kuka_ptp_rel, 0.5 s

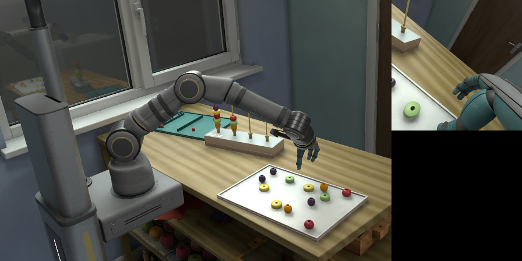R joints 38 50 -14 71 60 58 -80, 512 -302 92, 1 22 -98, 99 10 3, 52, tips 13 7 104, 20 72 105, 6 72 105. Torso joints 528. Base. Camera -477 -1148 746, 53 76 -37, 79 -61 -12

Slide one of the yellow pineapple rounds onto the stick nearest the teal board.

PTP_REL {A1 2.48, A2 4.97, A3 -0.48, A4 -2.69, A5 2.66, A6 0.05, A7 -4.26}
GRIP(52.4)
